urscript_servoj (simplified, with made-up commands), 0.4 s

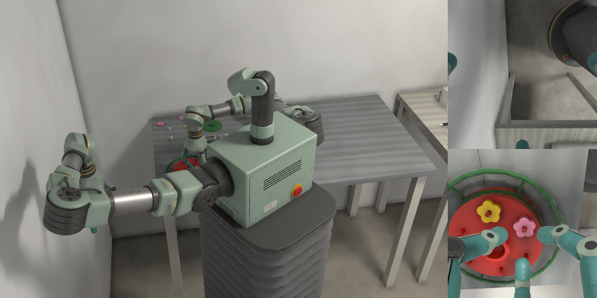R joints 72 25 -87 93 -140 105 100, 503 -97 93, 0 -1 -100, -43 90 -1, 37, tips 0 -27 147, 23 13 147, -23 13 147. L joints 5 110 -1 128 -101 98 -84, 303 423 317, 0 0 -100, 0 -100 0, 142, tips 0 82 147, 71 -41 147, -71 -41 147. Torso joints 486. Base. Camera -778 765 1352, 63 -49 -61, -63 -78 -2
right: servoj([1.2576, 0.4322, -1.5121, 1.6191, -2.4429, 1.8335, 1.7385])
right: rq_move(188)
right: set_thumb([0.000, -0.027, 0.147])
right: set_index([0.023, 0.013, 0.147])
right: set_middle([-0.023, 0.013, 0.147])
left: servoj([0.0919, 1.9148, -0.0123, 2.2421, -1.7706, 1.7079, -1.4619])
left: rq_move(0)
left: set_thumb([0.000, 0.082, 0.147])
left: set_index([0.071, -0.041, 0.147])
left: set_middle([-0.071, -0.041, 0.147])
set_torso([0.486])
set_base([0.000, 0.000, 0.0000])

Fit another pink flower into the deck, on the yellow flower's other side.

right: servoj([1.2577, 0.4318, -1.5123, 1.6169, -2.4415, 1.8334, 1.7364])
right: rq_move(189)
right: set_thumb([0.000, -0.026, 0.147])
right: set_index([0.023, 0.013, 0.146])
left: servoj([0.0891, 1.9153, -0.0098, 2.2419, -1.7702, 1.7074, -1.4611])
set_base([0.001, -0.002, 0.0134])
